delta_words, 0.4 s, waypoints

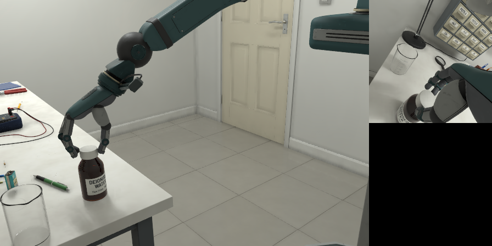R -220 300 676, -1 99 -10, -97 -4 -22, 39, tips 18 21 124, 25 77 126, 5 74 123. Camera 417, -1 34 94, 100 4 0

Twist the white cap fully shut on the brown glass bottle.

R up 2 near 2 tipaway 20 ccw 28 tipleft 11 open 1t498499500i499498499m501500502
